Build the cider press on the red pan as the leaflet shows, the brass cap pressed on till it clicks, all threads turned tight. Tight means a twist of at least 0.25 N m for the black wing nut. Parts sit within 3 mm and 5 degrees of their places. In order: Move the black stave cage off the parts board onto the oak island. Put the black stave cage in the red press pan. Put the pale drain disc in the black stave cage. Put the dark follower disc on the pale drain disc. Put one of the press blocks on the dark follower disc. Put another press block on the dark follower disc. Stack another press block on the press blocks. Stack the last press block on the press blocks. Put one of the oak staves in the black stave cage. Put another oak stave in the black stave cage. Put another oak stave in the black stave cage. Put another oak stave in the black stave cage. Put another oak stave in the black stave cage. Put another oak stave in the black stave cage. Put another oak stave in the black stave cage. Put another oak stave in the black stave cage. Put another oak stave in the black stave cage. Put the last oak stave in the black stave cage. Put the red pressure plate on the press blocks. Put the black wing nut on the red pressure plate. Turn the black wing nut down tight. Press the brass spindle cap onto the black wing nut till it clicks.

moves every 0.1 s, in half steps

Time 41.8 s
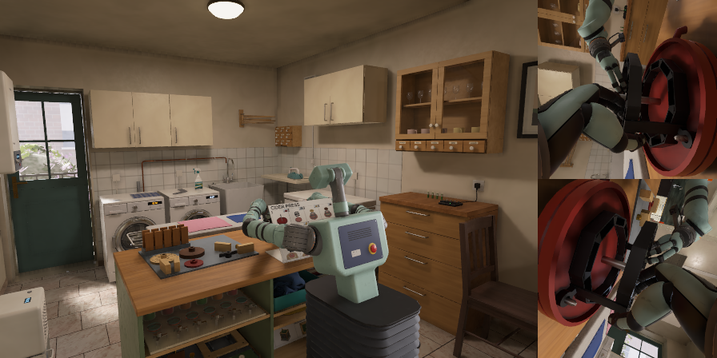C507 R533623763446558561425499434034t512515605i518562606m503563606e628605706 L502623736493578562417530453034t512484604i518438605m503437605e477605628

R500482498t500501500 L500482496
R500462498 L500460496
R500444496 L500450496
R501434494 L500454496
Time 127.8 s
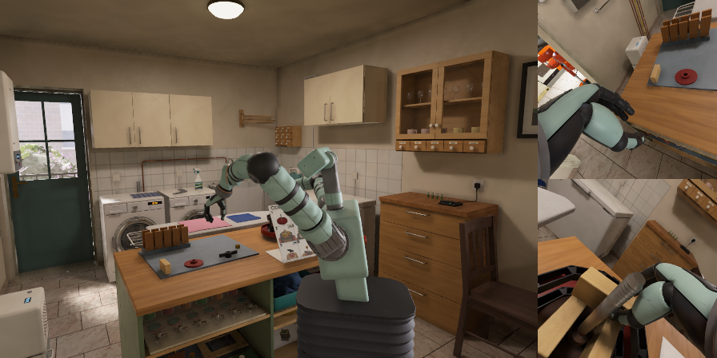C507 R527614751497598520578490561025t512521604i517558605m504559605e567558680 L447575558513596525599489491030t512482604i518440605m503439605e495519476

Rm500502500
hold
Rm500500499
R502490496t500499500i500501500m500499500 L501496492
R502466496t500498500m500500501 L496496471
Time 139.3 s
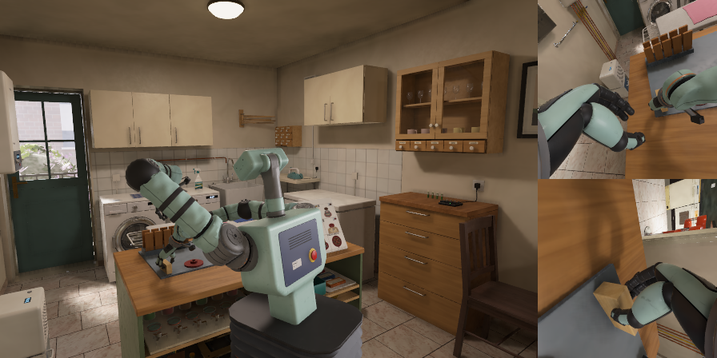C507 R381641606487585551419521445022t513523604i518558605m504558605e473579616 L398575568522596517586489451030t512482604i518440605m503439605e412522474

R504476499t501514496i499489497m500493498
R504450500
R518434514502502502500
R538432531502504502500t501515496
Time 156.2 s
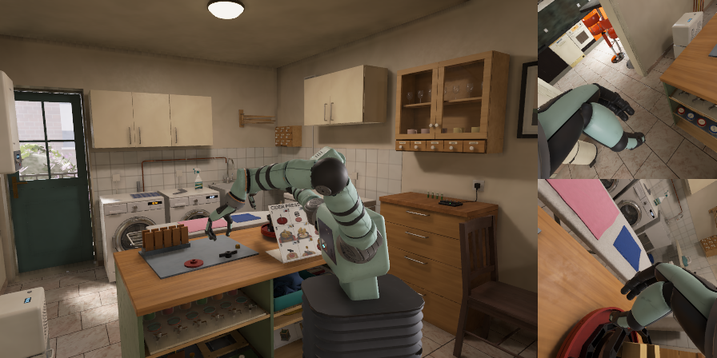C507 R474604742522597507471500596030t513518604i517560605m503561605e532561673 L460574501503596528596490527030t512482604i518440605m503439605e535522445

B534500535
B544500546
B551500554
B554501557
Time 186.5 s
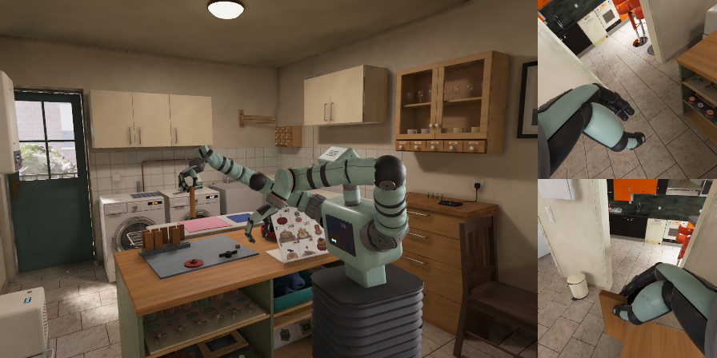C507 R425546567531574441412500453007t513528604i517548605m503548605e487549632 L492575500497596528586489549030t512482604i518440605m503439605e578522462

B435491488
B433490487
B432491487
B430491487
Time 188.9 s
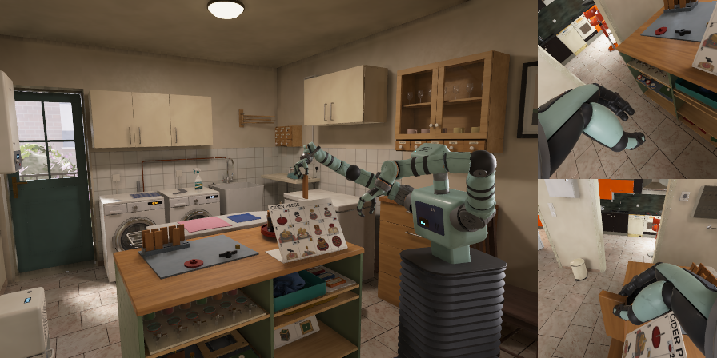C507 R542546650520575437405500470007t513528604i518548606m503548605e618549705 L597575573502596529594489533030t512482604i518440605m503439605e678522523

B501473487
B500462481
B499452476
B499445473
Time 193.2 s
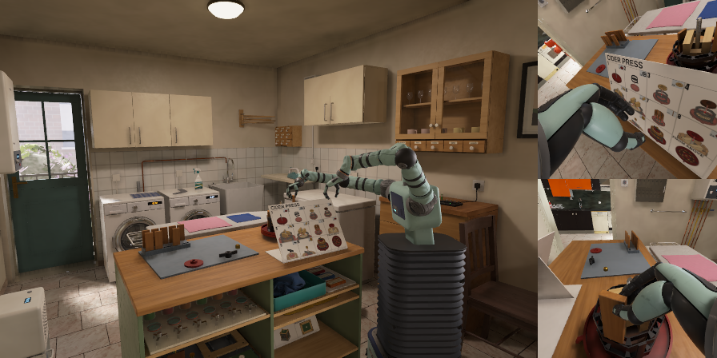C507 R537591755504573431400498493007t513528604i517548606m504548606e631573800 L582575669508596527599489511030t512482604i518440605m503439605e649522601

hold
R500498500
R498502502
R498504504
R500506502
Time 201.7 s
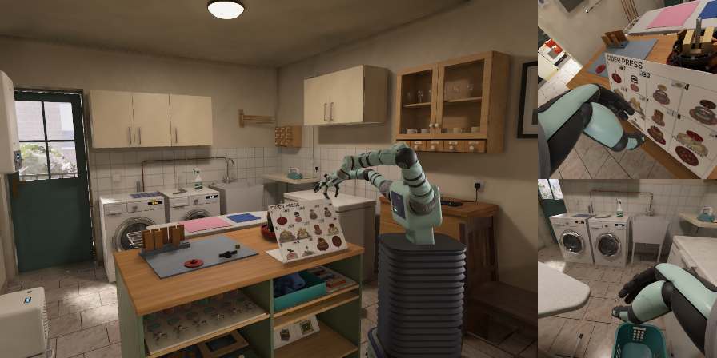C507 R595606894436574480471500596014t512526605i517553606m503553605e682566828 L582575669508596527599489511030t512482604i518440605m503439605e649522601

hold
hold
hold
hold
R500496496
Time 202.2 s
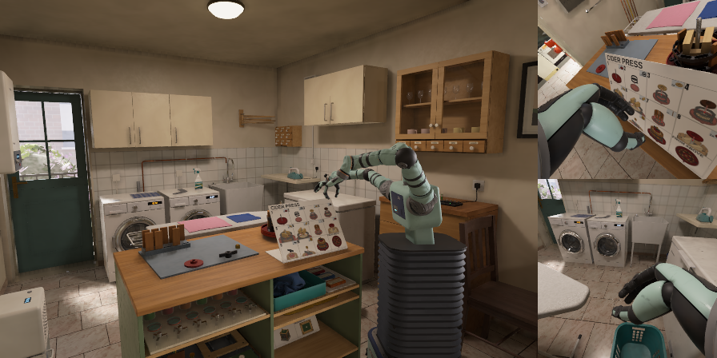C507 R595606894436574481471500596014t512526605i517553606m503553605e682566828 L582575669508596527599489511030t512482604i518440605m503439605e649522601

hold
hold
hold
B500503501
B500511505
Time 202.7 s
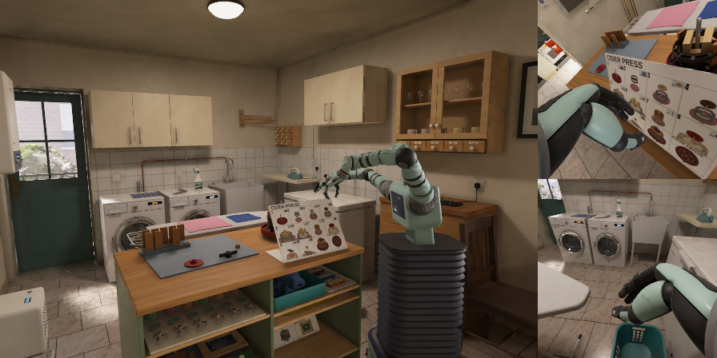C507 R594606894436574481471500596014t512526605i517553606m503553605e682566827 L582575669508596527599489511030t512482604i518440605m503439605e649522600

B499523511
B498534517
B497545522
B497553526
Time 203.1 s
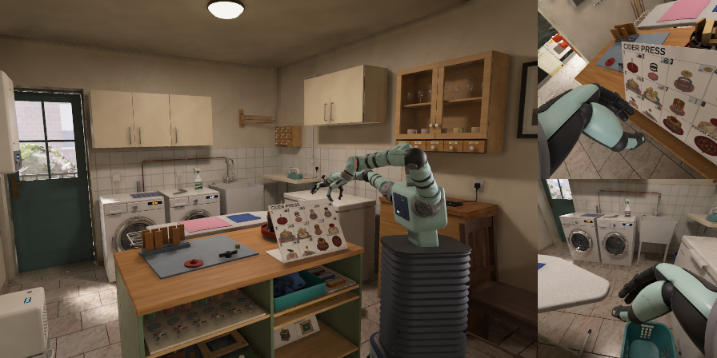C507 R585606874437574477466500594014t512526605i517553606m503553605e676565812 L583575648507596527598489516030t512482604i518440605m503439605e654522582

B497559529
B496562531
B496562531
B496561530
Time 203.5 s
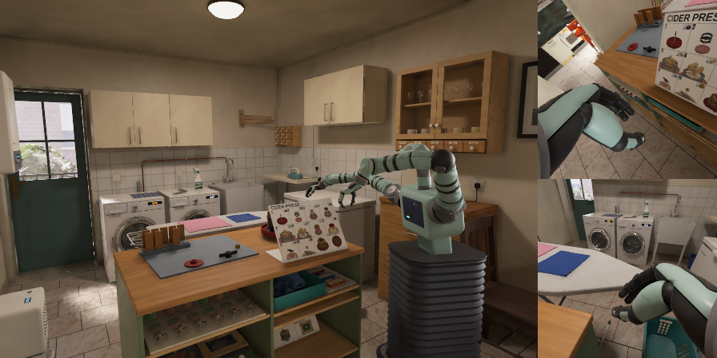C507 R570605834439574472458500591014t512526605i517553606m503553605e666566781 L589575609504596528596489525030t512482604i518440605m503439605e666522552

B497557528
B497550525
B498542521
B499532516
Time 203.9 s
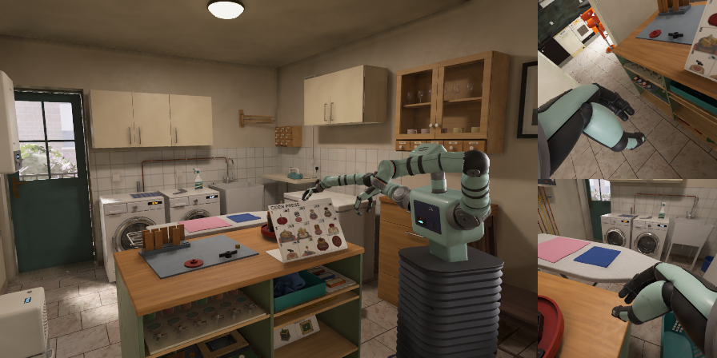C507 R561605800442574468451499587014t512526605i517553606m503553605e660566755 L597575577502596529594489532030t512482604i518440605m503439605e677522527

B499520510
B499508504
B503502501
B508501500
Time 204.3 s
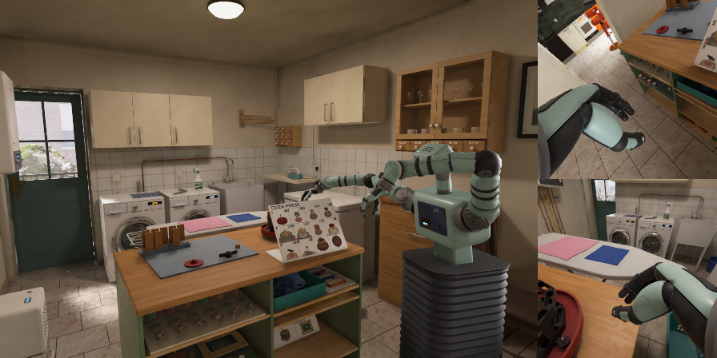C507 R558605792442574466449500586014t512526605i517553606m503553605e658567749 L600575570501596528593489534030t512482604i518440605m503439605e680522521

B513503500
B519505501
B525507501
B530508502
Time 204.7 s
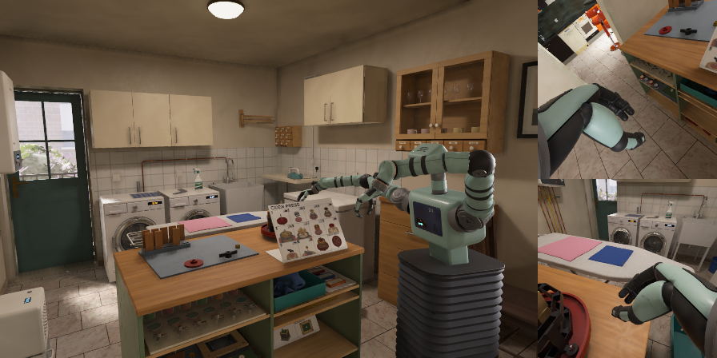C507 R550606788442574466449500586014t512526605i517553606m503553605e650566745 L592575566501596528593489535030t512482604i518440605m503439605e673522517

B534509502
B539511502
B544512503
B548513503
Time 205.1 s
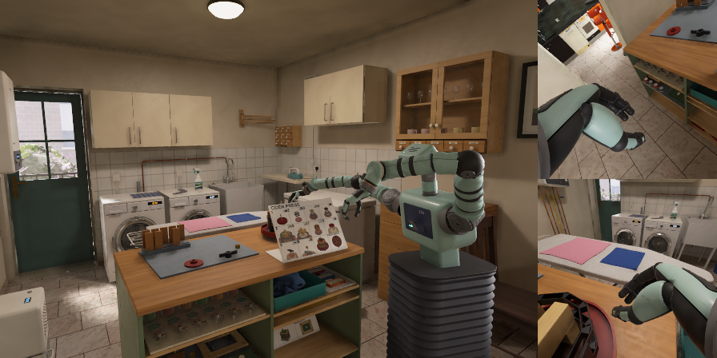C507 R533606780442574465448500586014t512526605i517553606m503553605e634567736 L577575558501596528593489535030t512482604i518440605m503439605e658522508

B552515503
B556516504
B559516504
B562517504
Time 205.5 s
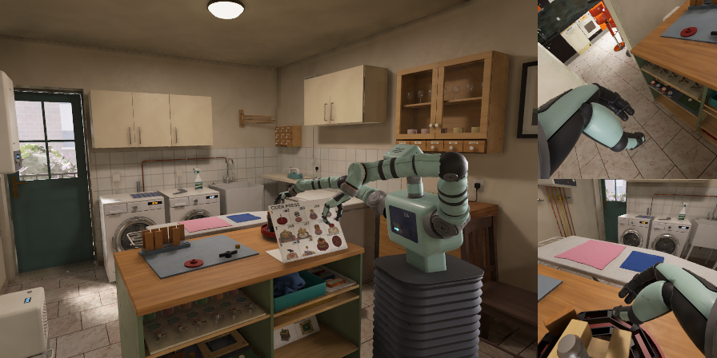C507 R509605765443574465447500585014t512526605i517553606m503553605e610566724 L554575544501596528592489536030t512482604i518440605m503439605e636522496

B564518504
B566518504
B568519504
B568520504
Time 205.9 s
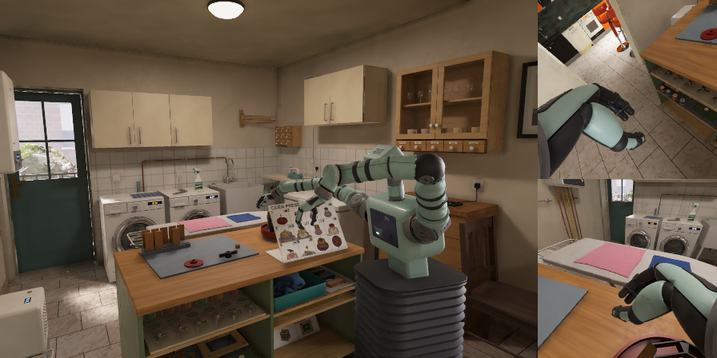C507 R480606749443574464446500584014t512526605i517553606m503553605e582566708 L528575528500596528592489537030t512482604i518440605m503439605e611522481

B569520505
B570519505
B569519504
B568519504
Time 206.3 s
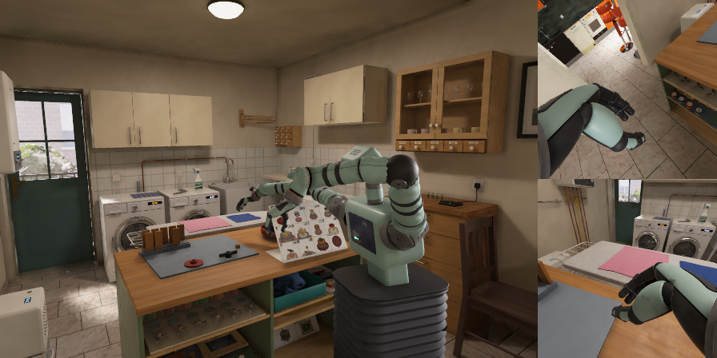C507 R450606731444574463445500584014t512526605i517553606m503553605e552566692 L501575511500596528592489539030t512482604i518440605m503439605e585522465

B567519504
B566518504
B564518504
B560517504
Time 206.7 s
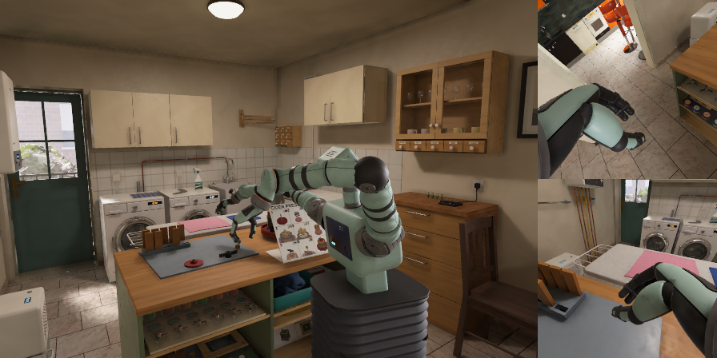C507 R421606713444574463444500583014t512526605i517553606m503553605e524566676 L475575494500596528591489540030t512482604i518440605m503439605e560522449

B558516504
B555515504
B551514503
B547513503
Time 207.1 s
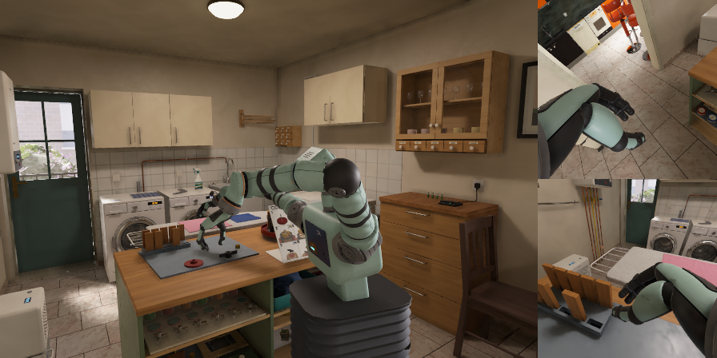C507 R397606699445574462443500582014t512526605i517553606m503553605e501566662 L454575480499596528591489541030t512482604i518440605m503439605e539522436

B543512503
B538511502
B533510502
B529508502
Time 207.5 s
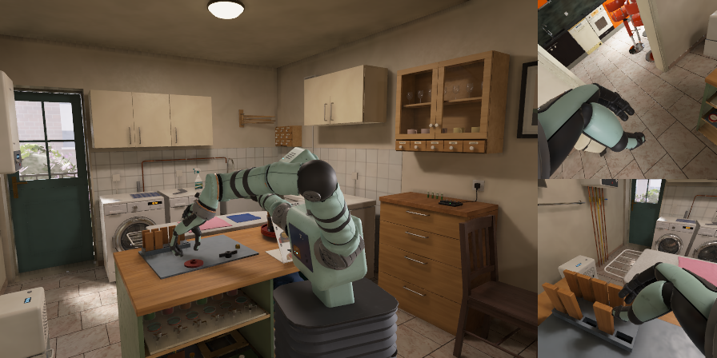C507 R381606688445574462443500582014t512526605i517553606m503553605e485566652 L439575469499596528590489542030t512482604i518440605m503439605e525522426

B524506501
B518505501
B512503501
B506502501
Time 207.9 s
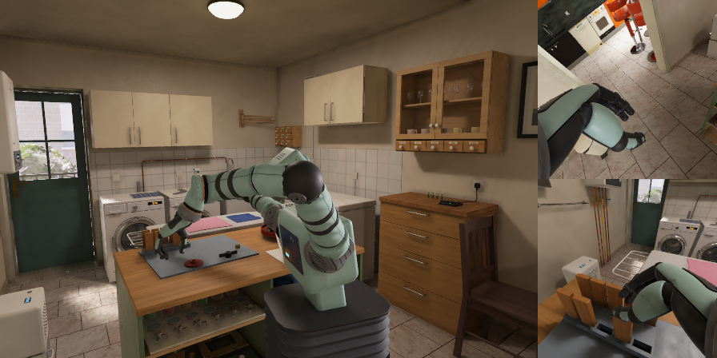C507 R372606683445574461442500582014t512526605i517553606m503553605e477566647 L432575465499596528590488542030t512482604i518440605m503439605e517522422

hold
hold
hold
hold
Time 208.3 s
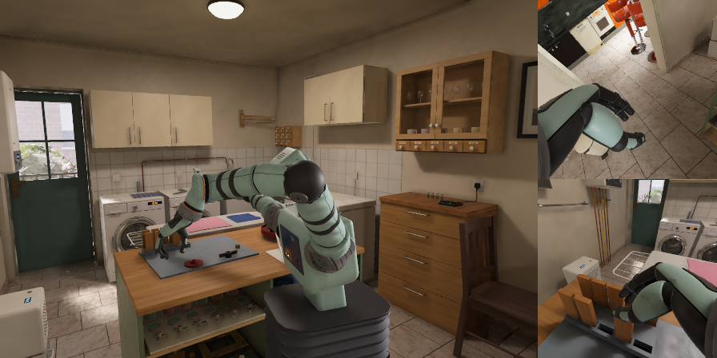C507 R373605682445574461442500582014t512526605i517553606m503553605e476566647 L432575464499596528590489542030t512482604i518440605m503439605e517522421

hold
hold
hold
hold
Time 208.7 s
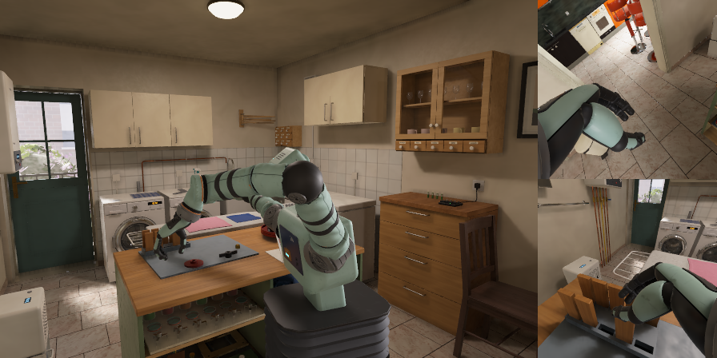C507 R372606682445574461442500582014t512526605i517553606m503553605e476566647 L432575464499596528590489542030t512482604i518440605m503439605e517522421

hold
hold
R502510516500502500500t500496500i500504500m500504500
R502522532
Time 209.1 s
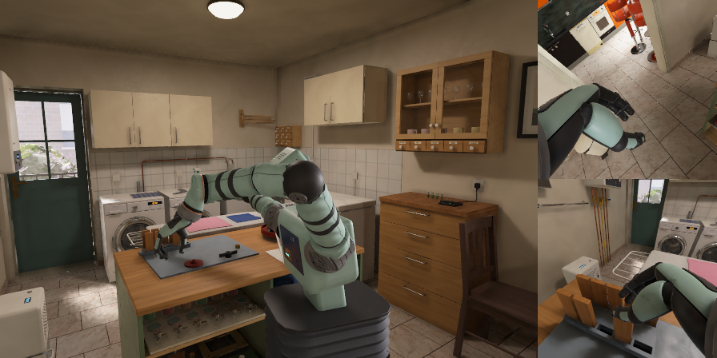C507 R373607684445574462443500582015t512525605i517554605m503554605e475568647 L432575464499596528590489542030t512482604i518440605m503439605e517522421

R503532523500502500500m500503500
R503536508
R504536500
R504536497
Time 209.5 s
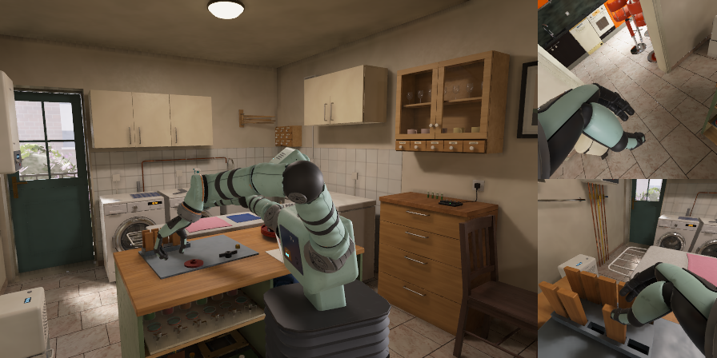C507 R372615687445574462443500582022t512522605i517557606m503557605e473573646 L432575464499596528590489542030t512482604i518440605m503439605e517522421

R504534499e498530504
R504532499e496532501
R504520499e500522500
Re498508500
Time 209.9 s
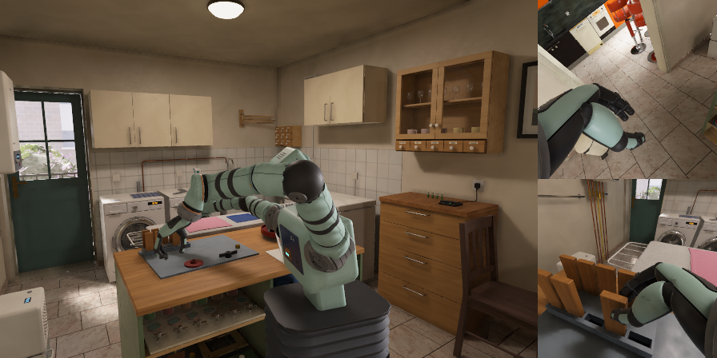C507 R373622687445574462443500582022t512522605i517557606m503557605e473578647 L432575464499596528590489542030t512482604i518440605m503439605e517522421

hold
R502492498
hold
hold
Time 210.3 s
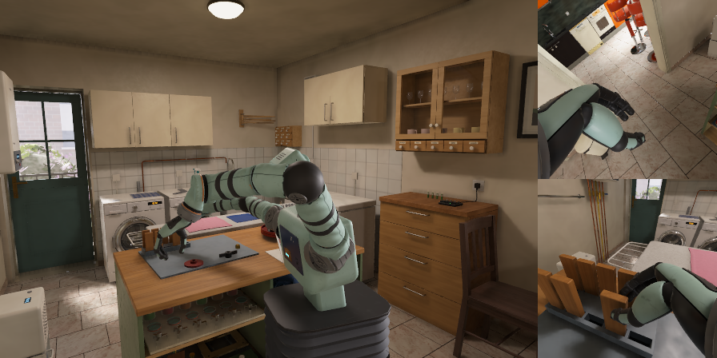C507 R373622687445574462443500582022t512522605i517557606m503557605e473578647 L432575464499596528590489542030t512482604i518440605m503439605e517522421

Rt500505500i500496500m500497500
Rt500508500i500494500m500495500
Ri500494500m500495500
Rt500507500i500494500m500495500
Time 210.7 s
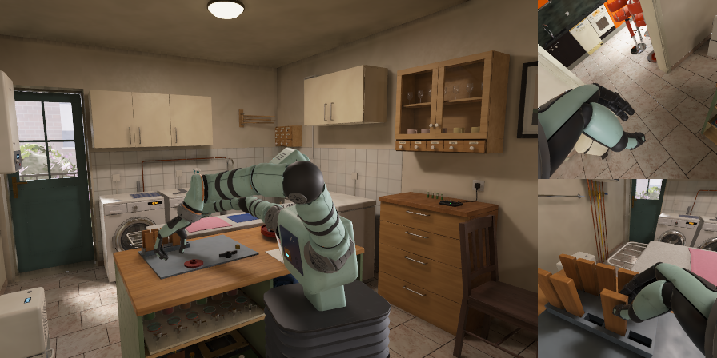C507 R373623687445574462443500582010t512529605i517551606m503552605e473578647 L432575464499596528590489542030t512482604i518440605m503439605e517522421

Rt500507500i500494500m500495500
Rt501503499i500498499m500499500
Rt501508497i500495498m500499499
Rt501513495i500493497m500497498
